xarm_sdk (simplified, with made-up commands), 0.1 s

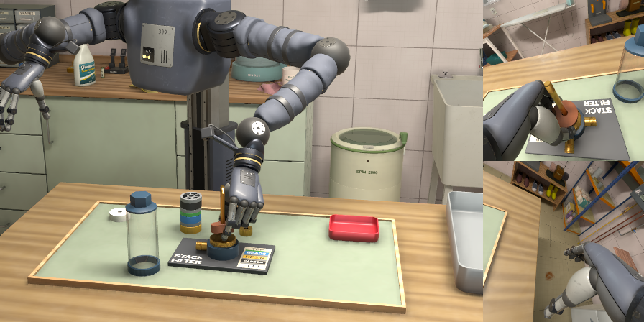R 594 8 241, 0 0 -100, 100 0 0, 96, tips 15 -12 123, 21 106 124, 4 106 125, -13 107 122, -28 104 102. L 527 540 75, 27 -23 -93, -69 -72 -2, 23, tips 14 -19 124, 15 -70 125, 7 -43 70, -10 -41 62, -21 -39 57. Base. Camera 1605 1353 693, -77 -55 -33, -58 81 0
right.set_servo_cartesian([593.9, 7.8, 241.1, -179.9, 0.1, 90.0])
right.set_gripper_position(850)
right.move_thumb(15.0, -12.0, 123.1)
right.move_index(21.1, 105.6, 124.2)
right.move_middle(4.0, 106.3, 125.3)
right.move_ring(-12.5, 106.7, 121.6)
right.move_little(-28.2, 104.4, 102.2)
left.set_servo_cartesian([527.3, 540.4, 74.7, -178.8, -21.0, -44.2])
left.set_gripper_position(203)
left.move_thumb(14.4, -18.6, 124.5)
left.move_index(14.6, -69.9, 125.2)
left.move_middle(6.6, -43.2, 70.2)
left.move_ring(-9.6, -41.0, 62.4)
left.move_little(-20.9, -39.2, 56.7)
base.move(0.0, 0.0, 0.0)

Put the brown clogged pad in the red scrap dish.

right.set_servo_cartesian([593.5, 7.5, 241.3, -180.0, 0.0, 90.0])
left.set_servo_cartesian([527.5, 540.7, 80.4, -178.7, -21.0, -44.3])
left.set_gripper_position(87)
left.move_thumb(15.0, -23.0, 123.4)
left.move_index(15.0, -66.0, 124.5)
left.move_middle(6.5, -43.2, 70.8)
left.move_ring(-9.7, -41.2, 62.2)
left.move_little(-20.6, -39.2, 56.7)
base.move(0.1, 0.0, 0.0)
